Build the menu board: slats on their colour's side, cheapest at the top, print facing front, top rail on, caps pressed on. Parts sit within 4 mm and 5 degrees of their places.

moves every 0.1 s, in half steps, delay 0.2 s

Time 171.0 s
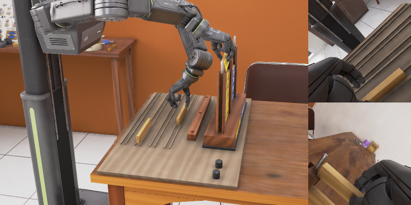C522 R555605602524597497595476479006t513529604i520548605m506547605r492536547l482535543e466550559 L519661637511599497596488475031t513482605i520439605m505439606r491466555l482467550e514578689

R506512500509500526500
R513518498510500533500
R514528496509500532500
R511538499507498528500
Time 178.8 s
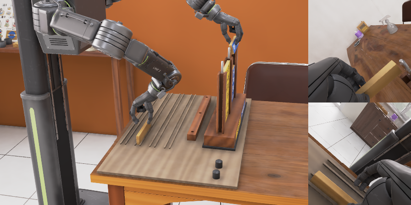C522 R483661603500600500404500526030t513517605i520561606m506561605r492534555l482533550e466575556 L568602641522597494407523528006t512471605i520452605m505452605r492464547l482465543e513549722

R500544497i500494500m500495500 L489516503
R500538497500498500500t500505500i500494500m500494500 L489512503
R500524497t500504500i500494500m500494500 L486508504
Rt500505500i500494500m500494500 L485506505t502483493m500510494l500499500
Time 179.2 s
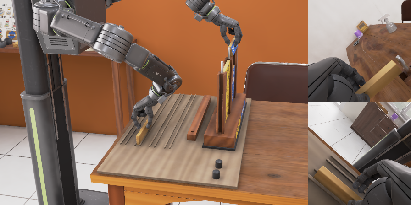C522 R484666603500600500404500526019t513523605i520554606m506555605r492534555l482533550e466578557 L568604642521598494407522528006t512471605i520452605m505452605r492464547l482465543e514549722

R497504500500500500500t500505500i500494500m500494500 L485504505
Rt500505500i500493500m500494500 L485504505
R496500502t500502499i500497499m500499499 L490506502503500508500
R496500502t500508497i499495498m499497498r500500499l500500499 L497508500505500515500e502494483
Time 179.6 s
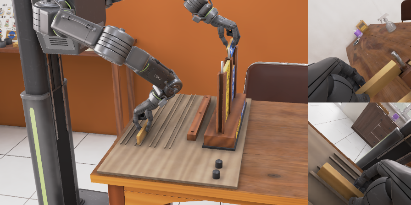C522 R484668603500600500403500526008t513527605i520548606m506548606r492534555l482533550e467580558 L566605642521598494407522528006t512471605i520452605m505453605r492464547l482465543e514550723

Rt501515494i498493496m499495496r500500497l500500498 L507512498509500526500
R497496500t502520493i498493496m499493497l501500498 L514518496510500533500
R493472502t502518493m500494497l501500498 L515528495511500536500
R492446503t502518494i497490496m500492497r500500498l501501498e495466488 L512538495511500536500
